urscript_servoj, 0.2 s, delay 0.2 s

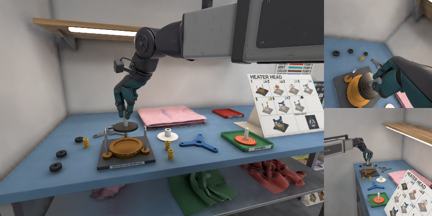R joints -42 89 72 -6 -52 9, 540 449 142, 0 0 -100, 82 57 0, 5, tips 15 37 122, 24 56 122, 6 58 123, -8 28 65, -17 31 57. Torso joints 715. Base. Camera 68 422 291, 95 -18 -26, -18 -98 2
servoj([-0.7382, 1.5483, 0.072, -0.0975, -0.9063, 0.1612])
rq_move(241)
set_thumb([0.015, 0.037, 0.122])
set_index([0.024, 0.056, 0.122])
set_middle([0.006, 0.058, 0.123])
set_ring([-0.008, 0.028, 0.065])
set_little([-0.017, 0.031, 0.057])
set_torso([0.715])
set_base([0.000, 0.000, 0.0000])

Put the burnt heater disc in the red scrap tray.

servoj([-0.7379, 1.6175, 0.073, -0.0919, -0.9764, 0.1522])
rq_move(255)
set_thumb([0.017, 0.049, 0.117])
set_index([0.022, 0.050, 0.119])
set_middle([0.006, 0.052, 0.120])
set_ring([-0.009, 0.028, 0.063])
set_little([-0.016, 0.031, 0.058])
set_base([0.000, 0.000, 0.0001])
